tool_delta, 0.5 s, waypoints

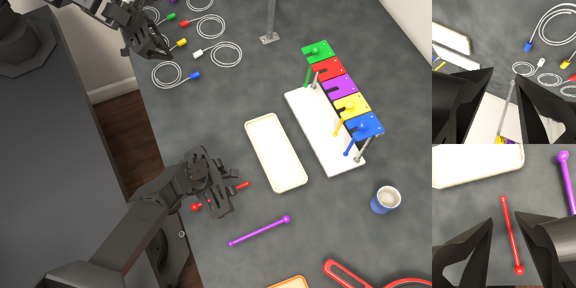R -34 765 272, 39 89 23, 41 6 -91, 31. L -165 656 559, 54 84 5, -37 19 91, 31. Camera 831, -7 90 43, 100 8 0

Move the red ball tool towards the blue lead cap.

R485501551500499500500 L500500500500500500499
